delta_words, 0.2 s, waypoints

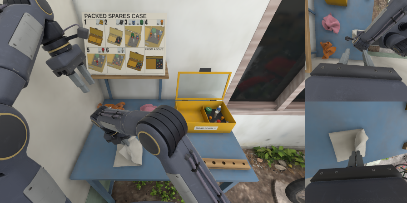R -132 597 349, 30 95 1, 95 -30 3, 3. L -225 254 374, 30 96 0, 0 0 -100, 40. Base. Head 0 41. Camera 696, 0 66 75, 100 0 0

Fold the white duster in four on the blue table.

R left 9 down 8 near 1 tipright 2 close 3 L right 0 tipaway 0 B500500500
